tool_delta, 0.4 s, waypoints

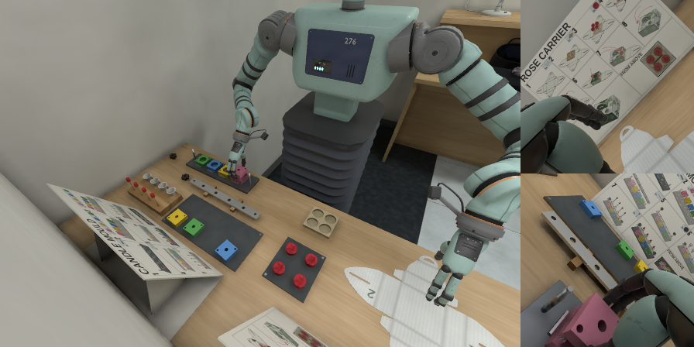R -105 605 681, 0 100 0, -54 0 -84, 46, tips 13 8 104, 18 66 105, 3 66 106. L 339 485 211, 0 100 0, 56 0 83, 81, tips 13 10 103, 18 -89 104, 3 -89 105. Base. Camera 1467, -2 67 74, 100 3 0

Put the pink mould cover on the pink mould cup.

R498495500500500500485t500513499i499493500m500495499 L500499500500500500500 B500500500
